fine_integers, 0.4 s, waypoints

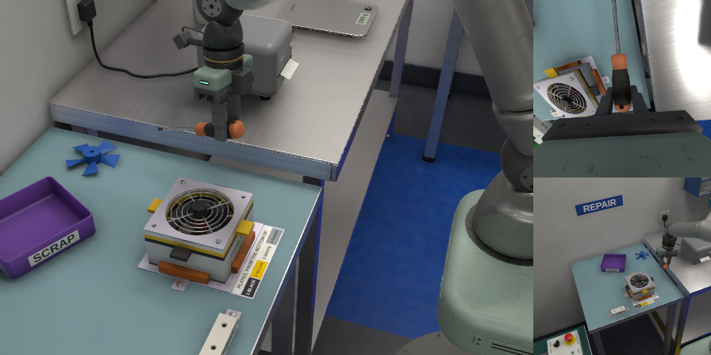R 546 55 921, -7 15 -99, -21 -97 -14, 30. Base. Camera 191 894 1586, 24 -72 -65, -95 -32 0
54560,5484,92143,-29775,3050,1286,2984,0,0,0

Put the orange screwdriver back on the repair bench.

54636,4685,87378,-31150,818,-2030,4,-2,0,-1
